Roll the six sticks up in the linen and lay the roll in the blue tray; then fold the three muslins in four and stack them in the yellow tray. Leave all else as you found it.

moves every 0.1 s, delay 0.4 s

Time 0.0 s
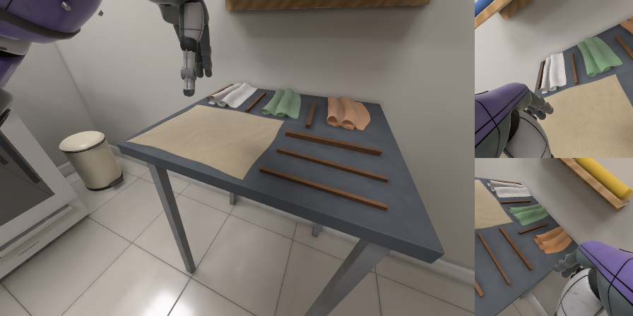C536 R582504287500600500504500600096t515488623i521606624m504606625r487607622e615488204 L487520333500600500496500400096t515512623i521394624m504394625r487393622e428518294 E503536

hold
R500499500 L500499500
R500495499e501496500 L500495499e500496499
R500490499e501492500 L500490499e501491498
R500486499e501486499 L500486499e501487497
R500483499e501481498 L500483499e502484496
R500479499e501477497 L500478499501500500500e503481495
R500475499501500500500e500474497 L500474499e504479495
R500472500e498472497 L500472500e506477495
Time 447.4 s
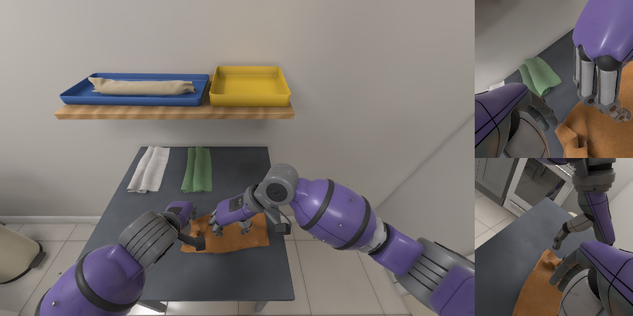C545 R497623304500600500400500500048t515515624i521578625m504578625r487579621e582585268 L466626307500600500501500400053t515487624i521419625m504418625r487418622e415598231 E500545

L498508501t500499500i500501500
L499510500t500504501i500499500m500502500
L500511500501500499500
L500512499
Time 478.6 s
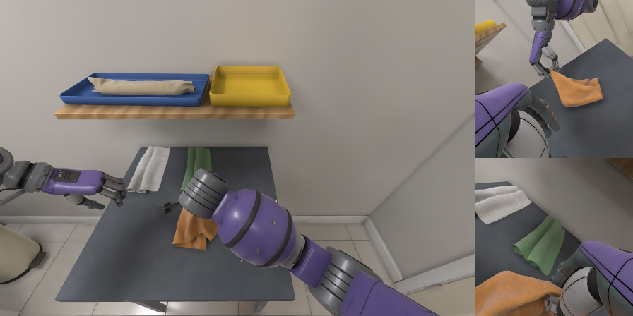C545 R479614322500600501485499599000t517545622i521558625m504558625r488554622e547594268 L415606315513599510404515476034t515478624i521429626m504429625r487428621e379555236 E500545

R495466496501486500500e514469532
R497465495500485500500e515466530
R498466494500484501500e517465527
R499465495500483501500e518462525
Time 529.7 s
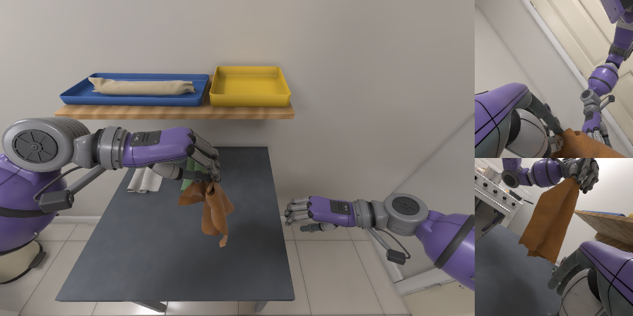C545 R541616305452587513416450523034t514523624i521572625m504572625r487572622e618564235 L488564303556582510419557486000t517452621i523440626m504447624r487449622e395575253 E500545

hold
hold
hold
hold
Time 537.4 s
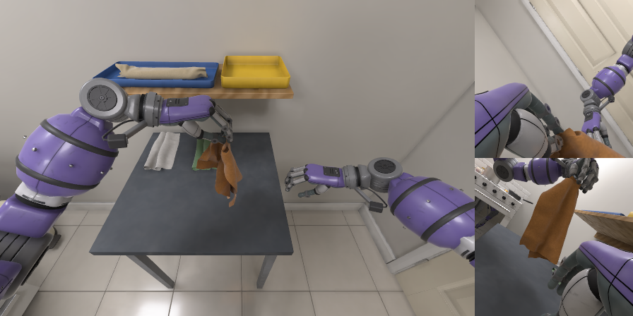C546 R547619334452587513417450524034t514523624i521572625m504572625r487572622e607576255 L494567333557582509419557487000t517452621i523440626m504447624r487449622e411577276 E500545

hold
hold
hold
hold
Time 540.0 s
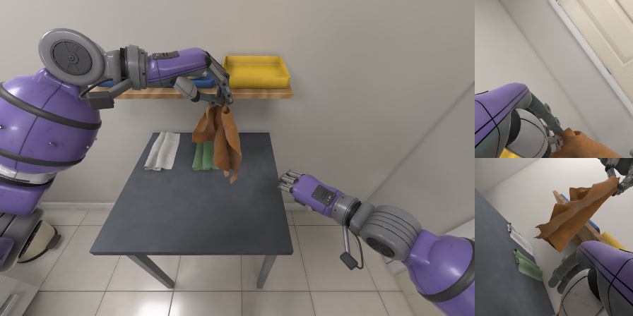C546 R538607324487577562426451546040t515519624i521574625m504575625r487575622e611580227 L494545338557580520425560473000t517452621i523440626m504447624r487449622e410569282 E500545

R485497496515496489500
R486498496515495490500
R486497495515495490500
R486497495515495490500
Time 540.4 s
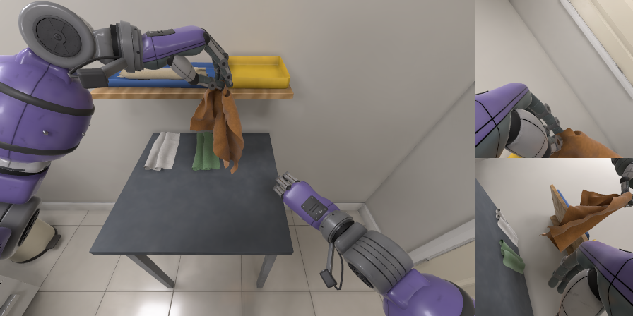C546 R535603321502565576426450545040t515519624i521574625m504575625r487575622e597594215 L494537340556579525428562468000t517452621i523440626m504447624r487449622e410565284 E500545

R486498496514495490500
R487498497514495490500
R487498497515495490500
R487498496515495490500
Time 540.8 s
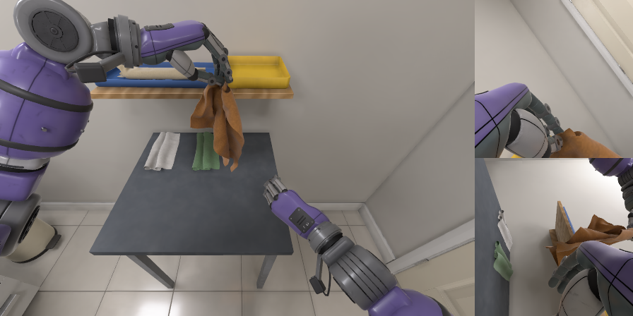C546 R529601320506547588416454530040t515519624i521574625m504575625r487575622e592596211 L494536340556579525428562468000t517452621i523440626m504447624r487449622e410564285 E500545

R487498496515496490500
R487497496514496490500
R487498497514495490500
R487497497515495489500
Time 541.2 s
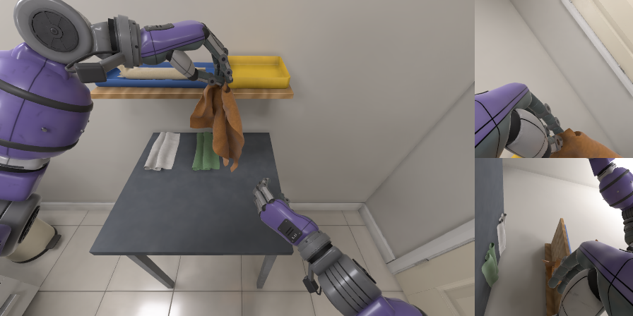C546 R523599319505526596408463515040t515519624i521574625m504575625r487575622e588598209 L494536340557579525428562468000t517452621i523440626m504447624r487449622e410564285 E500545

R488498497515495490500
R488497497514495490500
R487497498515495490500
R489497498513496491500
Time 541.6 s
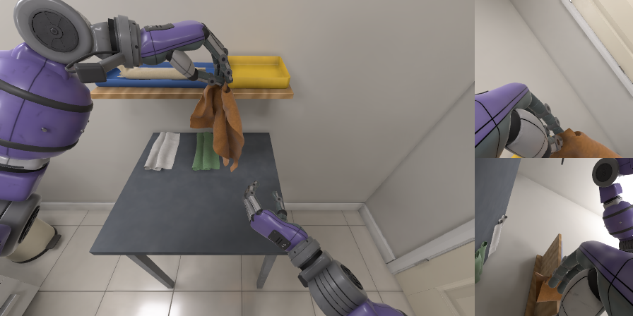C546 R518598317502508600404473504040t515519624i521574625m504575625r487575622e584600209 L494536340557579525428562468000t517452621i523440626m504447624r487449622e410564285 E500545

R492499499510497493500
R495499499507498495500
hold
hold
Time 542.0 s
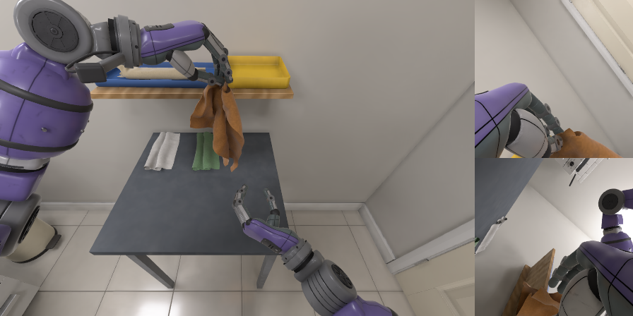C546 R512595316493484598401491491040t515519624i521574625m504575625r487575622e582601210 L494536340556579525428562468000t517452621i523440626m504447624r487449622e410564285 E500545

R500500500
hold
hold
hold
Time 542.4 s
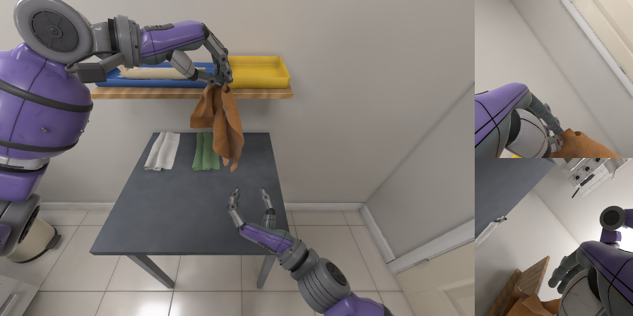C546 R509595315488474596401500488040t515519624i521574625m504575625r487575622e581602211 L494536340556579525428562468000t517452621i523440626m504447624r487449622e410564285 E500545

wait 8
R496498504500501500500
R492497509500502500500t500503500i500497500m500497500r500497500
R487496515500504500500t500504500i500498500m500499500r500496500
R484495518500505500500t501510498i500495499m500497499r500494500
R484494519500505500500t500504500i500496500m500495500
R486494520500505500500t500505499i500496499m500498499
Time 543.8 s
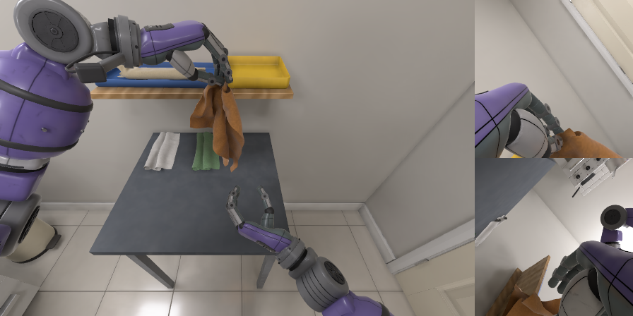C546 R508594317489474596401500489040t515519624i521574625m504575625r487575622e581602211 L494536340556579525428562468000t517452621i523440626m504447624r487449622e410564285 E500545

R491495519t499498501i500500501m500499500
R496496518t500502500i500499500m500499500
R499496518t501509498i500494499m500496500
R499496517t500501500i500498500m500500501
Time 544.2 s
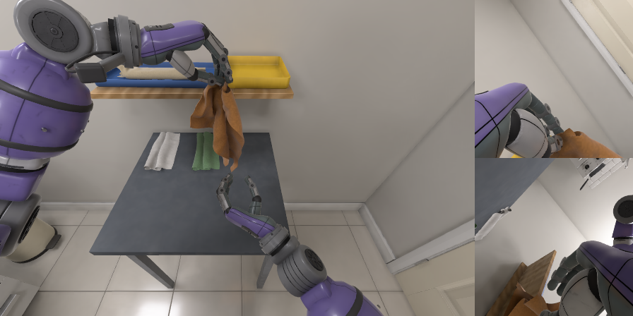C546 R503592324496474596400500496028t515526624i521569625m504570625r487569622e574606218 L494536340556579525428562468000t517452621i523440626m504447624r487449622e410564285 E500545

R499497514t500496501i500501500m500500501
R500498510m500501500
R500499505
R500499502
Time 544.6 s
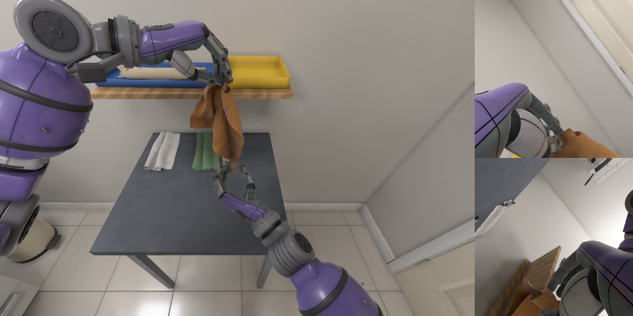C546 R501590331498474596400500497023t515529623i521567625m504568625r487569622e572607226 L494536340556579525428562468000t517452621i523440626m504447624r487449622e410564285 E500545

hold
R500500500500501500500
hold
hold
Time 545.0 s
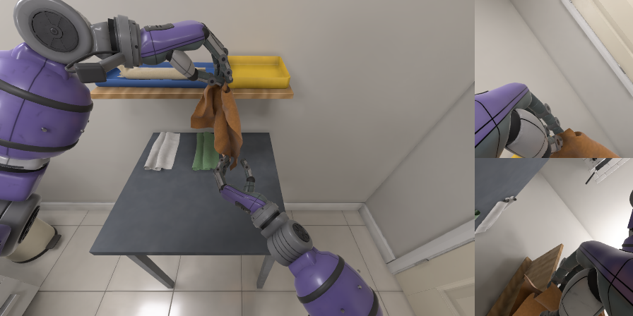C546 R501589336497474596400500497027t515526624i521568625m504568625r487569622e572607231 L494536340556579525428562468000t517452621i523440626m504447624r487449622e410564285 E500545

hold
hold
hold
Rt500502500m500499500r500499500
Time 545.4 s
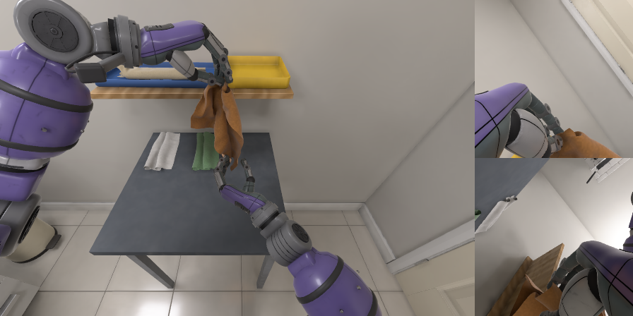C546 R501589336498474596400500498027t515526624i521568625m504568625r487569622e572607231 L494536340557579525428562468000t517452621i523440626m504447624r487449622e410564285 E500545

Rm501500500r500495500
Rt500509498i500497499m500498499
Rt500501500i500498500m500497500r500499500
Rt500505499m500499500r500499500
Rt500497501i500503501m500501501r500501500
Rt499500500i500501500m500500501r500499500
Rt500506498i500496499m500497499r500497500
Rt500501500i500497500m500497500r500498500
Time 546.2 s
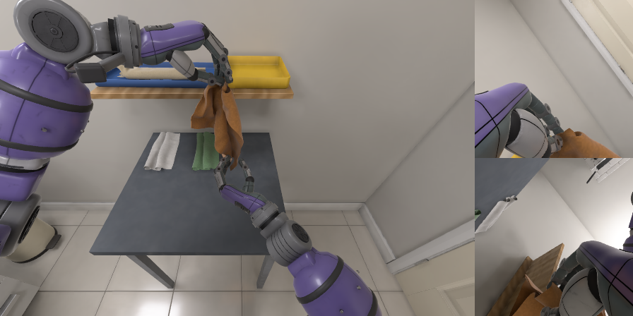C546 R501589336498474596400500498020t515531624i521566625m504566625r487565622e572607231 L494536340557579525428562468000t517452621i523440626m504447624r487449622e410564285 E500545

Rt500499501i500497501m500497500
Rt500500501i500501500m500499500r500498500
Rt500498501i500500501r501500500
Rt500500501i500499500m500499500r500499500
Rt500501500i500495500m500497500r500499500
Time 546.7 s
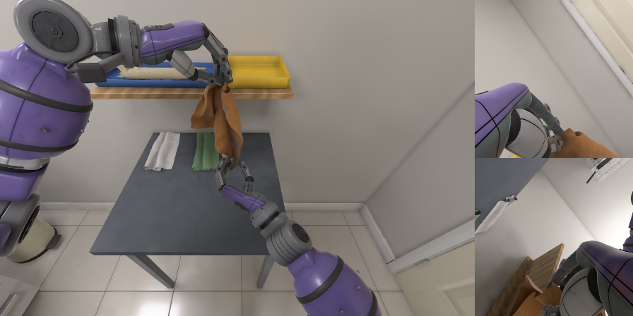C546 R501589336498474596400500498016t515533623i521564625m504564625r487563622e572607231 L494536340557579525428562468000t517452621i523440626m504447624r487449622e410564285 E500545

Rt501506499i500497499m500499500r500496500
Rt500502500i500499500r500498500
Rt500503499i500499500m500499500r500497500
Rt500507498i500495499m500497500r500497500
Rt500502500i500497500r500499500
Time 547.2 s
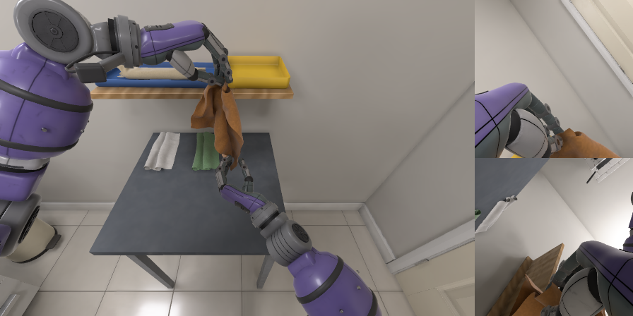C546 R501589336498474596400500498014t515532625i521561625m504562625r487561622e572607231 L494536340557579525428562468000t517452621i523440626m504447624r487449622e410564285 E500545

Rt500501500i500499500m499500500r500498500
Rt501508497i499495498m500498499r500498500
Rt500498500i500499500m500498500r500501500
Rt500503500i500498500r500498500
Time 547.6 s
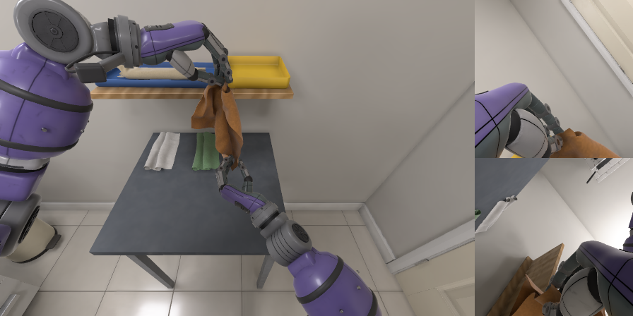C546 R501589336498474596400500498008t515537624i521559625m504560625r487558622e572607231 L494536340557579525428562468000t517452621i523440626m504447624r487449622e410564285 E500545

Rt501509497i500495498m500498499
Rt502516494i499491497m500496498r500497500
Rt502517493i499489496m500495498r500498500
Rt502517493
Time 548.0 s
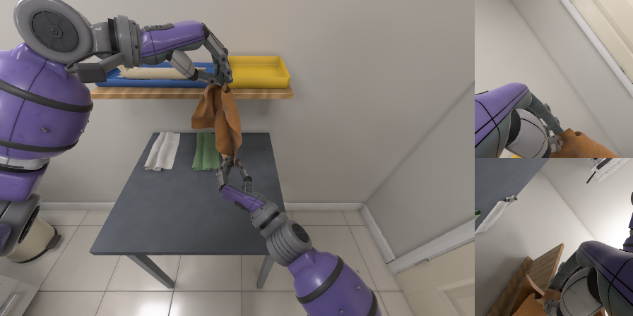C546 R501589336498474596400500498002t516540623i521556625m504558625r487556622e572607231 L494536340557579525428562468000t517452621i523440626m504447624r487449622e410564285 E500545

Rr500499500
Rt502516493i500487495m500497499r500499500
hold
Rr500499500
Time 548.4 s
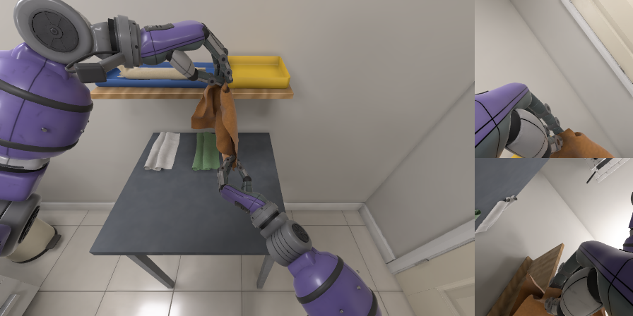C546 R501589336498474596400500498000t515544622i520556625m504554623r487553622e572607231 L494536340557579525428562468000t517452621i523440626m504447624r487449622e410564285 E500545

Rt502516493
Rm501497499
hold
hold
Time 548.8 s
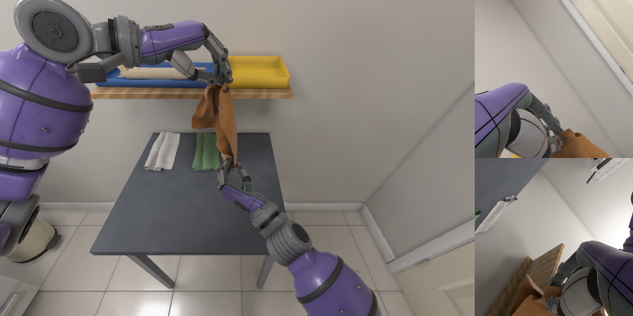C546 R501589336498474596400500498000t515545622i522557625m504554624r487552622e572607231 L494536340557579525428562468000t517452621i523440626m504447624r487449622e410564285 E500545

Rr500499500
hold
hold
hold
hold
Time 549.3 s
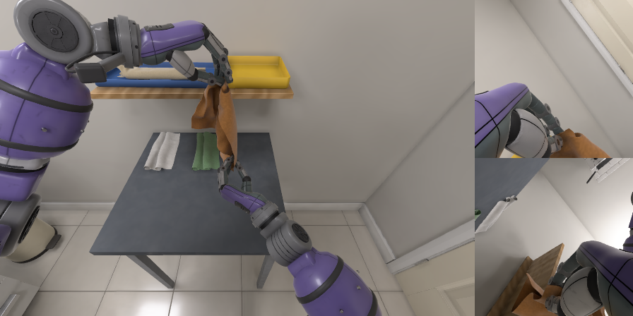C546 R501589336498474596400500498000t515545622i522557625m504554624r487552622e572607231 L494536340557579525428562468000t517452621i523440626m504447624r487449622e410564285 E500545

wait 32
R501497499497499501500 L498503501
R503494498493499502500 L495506503
R505490496490499504500 L492510505500499501500
R506487495487499506500 L490514505
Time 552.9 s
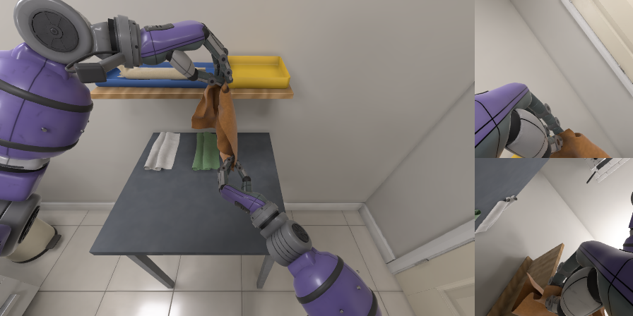C546 R501589336498474596400500498000t515545622i522557625m504554624r487551622e572607231 L494536340557579525428562468000t517452621i523440626m504447624r487449622e410564285 E500545

R507486494486499507500 L488515506499500501500
R507486495486498506500 L488515506
R507486495486498506500 L488515506500500501500
R507486495485498506500 L488515506500500501500
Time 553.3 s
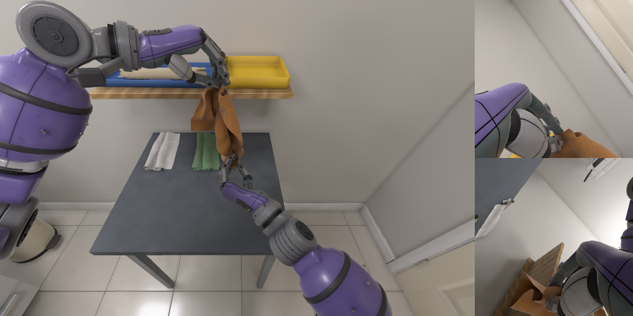C546 R502587335498482598400496497000t515545622i522557625m504554624r487551622e578605235 L492539341556579525428561468000t517452621i523440626m504447624r487449622e409565284 E500545

R507486495485499507500 L488514506
R507486495486499507500 L488515506499500501500
R507486495486499506500 L488515506
R507486496486498506500 L488515507500500502500
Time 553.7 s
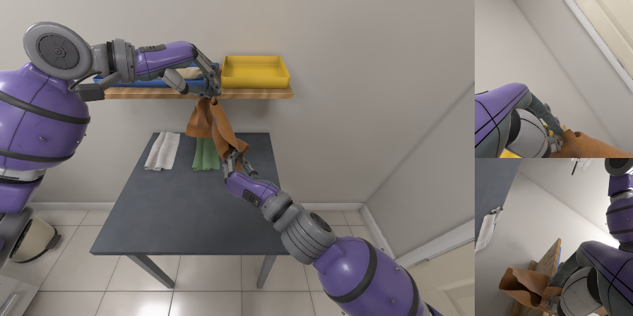C546 R505582333497502600401486497000t515545622i522557625m504554624r487551622e588598242 L487545343555580525427560467000t517452621i523440626m504447624r487449622e408568280 E500545

R507486496486498507500 L488515506
R508486496486499507500 L488515506
R507486496485499506500 L489514506499500501500
R507486496486498506500 L489515506
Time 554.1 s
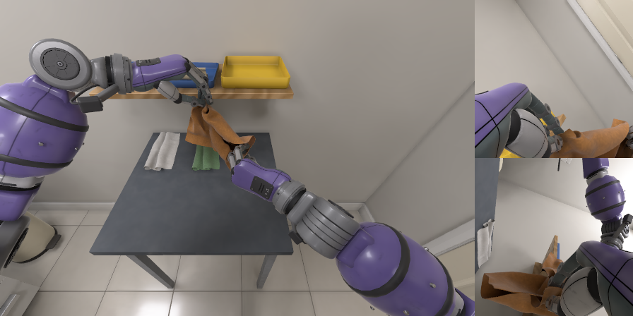C546 R507578330494520598403477499000t515546622i522557625m504554624r487551622e595592248 L483551346554580524427560467000t517452621i523440626m504447624r487449622e406570278 E500545

R506489497489498505500 L491512505
R505492497491499504500 L493509504
L496504502t500490495i497514494m500501499r500497500
R501498500 Lt499504501i498505498m500496501r500492500
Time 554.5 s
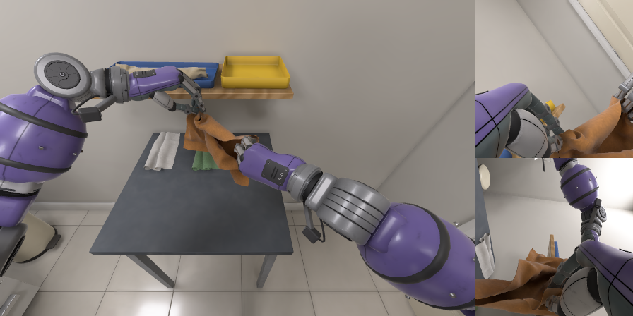C546 R510573328489539592405468503000t515546622i522556625m504554624r487551622e601584253 L478557348553581524426558467000t517452621i523440626m504447624r487449622e405572276 E500545

Lt498515503i498499499m500492501r500490500
Lt498516503i499498499m500492501r500492500
Lt499513502
Lt500505501
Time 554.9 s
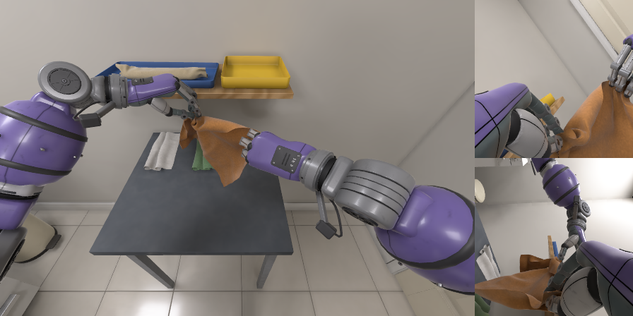C546 R512569327485552584408462506000t515546622i522556625m504554624r487551622e604579256 L474561350553582523425558467000t517452621i523440626m504447624r487448622e405573275 E500545

Lt500501500
Lt500502500i500497500m500497500r500497500
Lt500507500i500492500m500493500r500492500
Lr500493500
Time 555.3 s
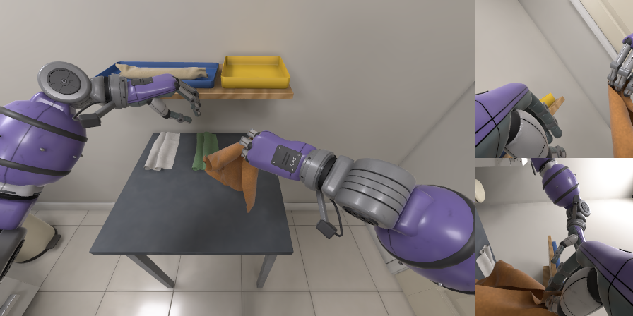C546 R512569327485551584408462506000t515546622i522556625m504554624r487551622e604579256 L474561350553582524425558467012t515466624i521439625m504439625r487439621e405573275 E500545

Lt500504500
hold
hold
hold
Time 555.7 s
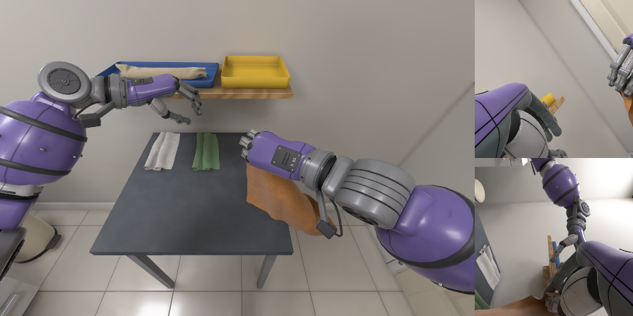C546 R512569327485551584408462506000t515546622i522556625m504554624r487551622e604579256 L474561350553582524425558467022t515472624i521435625m504434625r487434621e405573275 E500545

hold
hold
hold
hold
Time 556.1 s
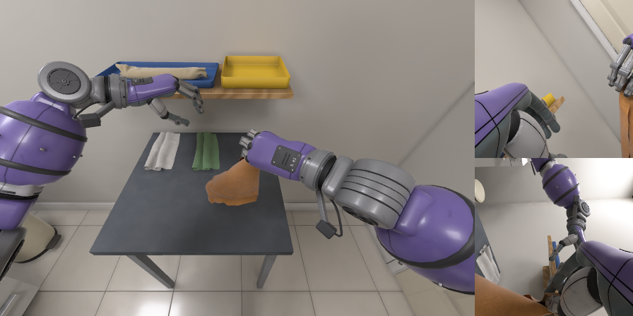C546 R512569327485551584408462506000t515546622i522556625m504554624r487551622e604579256 L474561350553582524425558467030t515475624i521430625m504431625r487430621e405573275 E500545

hold
hold
hold
L500500499
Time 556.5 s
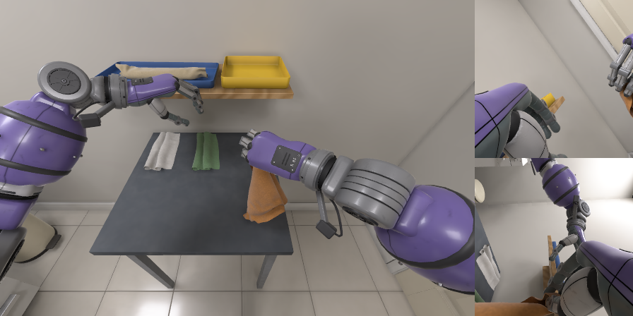C546 R512569327485551584408462506000t515546622i522556625m504554624r487551622e604579256 L474561350553582524425558467030t515476624i521430625m504431625r487430621e405573275 E500545

R500499500499501502500 L496502497
R500497501497503504500 L491505494501501499500
R500494502494505507500 L486509490501501497500
R500492503492507511500 L481512487501502496500
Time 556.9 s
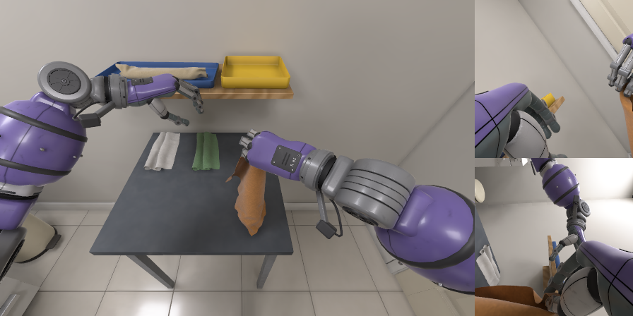C546 R512569327485551584408462506000t515546622i522556625m504554624r487551622e604579256 L474561350553582524425558467030t515476624i521430625m504431625r487430621e405573275 E500545

R499490503491508513500 L479512486502502496500
R500490502491508513500 L479512486502502497500
R500490502491508513500 L480513487501502497500
R501491503491509513500 L480513486501502496500t500503500i500498500m500498500r500497500
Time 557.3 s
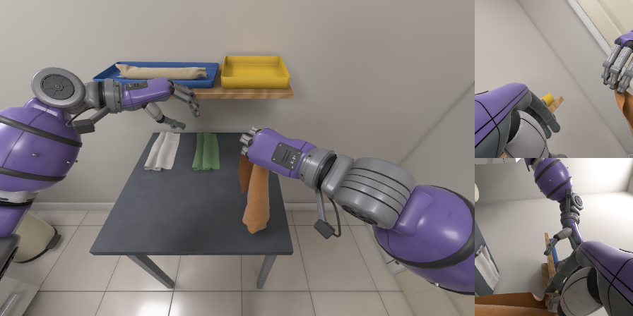C546 R512568327485554583410458511000t515546622i522556625m504554624r487551622e603581256 L471563348554581524426559468030t515476624i521430625m504431625r487430621e403574271 E500545

R500490504490509513500 L480513486501502496500
R500490504490508512500 L480513486501503497500m500498500r500498500
R500490504491508512500 L480513487501503497500
R501491504491509513500 L480512487501502496500e495504483
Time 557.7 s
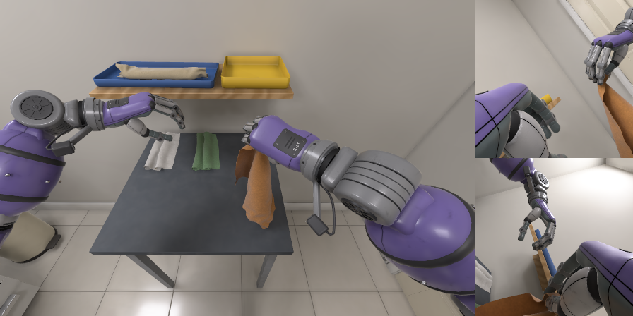C546 R512564328483562577422444527000t515546622i522556625m504554624r487551622e597586257 L463568342559577524429564471030t515476624i521430625m504431625r487430621e400578262 E500545

R500491503491509513500 L484510489501502497500
R500491503491508513500 L488507492501501498500
R501490504491508513500 L494504496
R501491503490509512500
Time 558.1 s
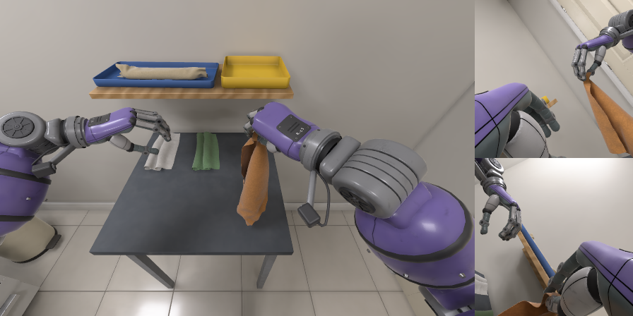C546 R512560329480568570437436544000t515546622i522556625m504554624r487551622e589591260 L454573337564573524431568475035t515478624i521428625m504428625r487427622e398581255 E500545

R501491502491509512500m500496498
R501490502491509513500 L500500500
R501491502491508513500
R501491502491508513500
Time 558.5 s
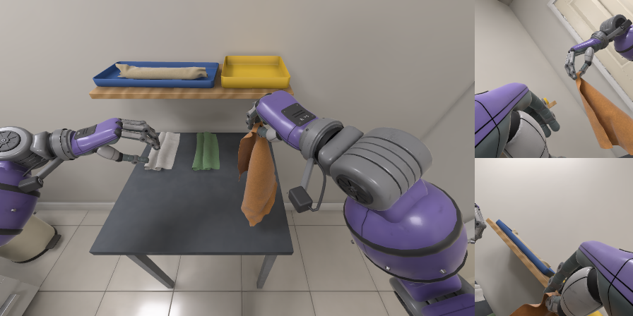C546 R512557330474573563457432560000t515546622i522556625m504554624r487551622e580594263 L449576333567570524434571477035t515478624i521428625m504428625r487427622e397582250 E500545

R501491503490509513500
R501491503491508512500
R500493502493507509500e488495510
R500496501494505507500e496495509
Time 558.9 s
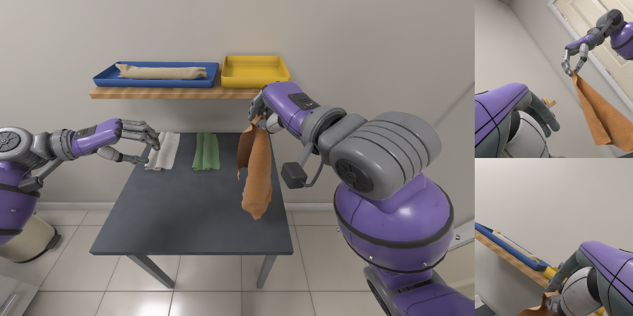C546 R512553331467575557477435573000t515546622i522556625m504554624r487551622e571595267 L449576333567571524433571477035t515478624i521428625m504428625r487427622e397582250 E500545

R500497501e500496506
hold
hold
hold
